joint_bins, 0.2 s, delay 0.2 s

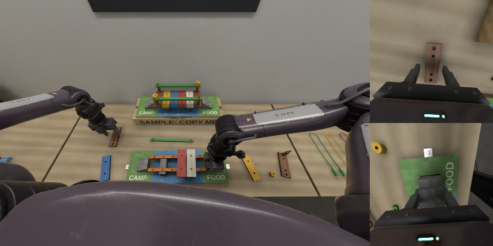R joints 92 29 -118 125 -66 -14 85, 306 -91 60, 0 0 -100, -99 -14 0, 56. L joints 97 77 -124 94 -63 0 -63, 406 464 40, 0 0 -100, 19 -98 0, 58. Torso joints 757. Base. Head 8 56. Camera 125 12 655, 55 7 -83, 13 -99 0

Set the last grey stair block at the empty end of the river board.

128 128 128 128 128 128 128 106 128 128 128 129 128 127 129 134 128 128 128 128 128 128
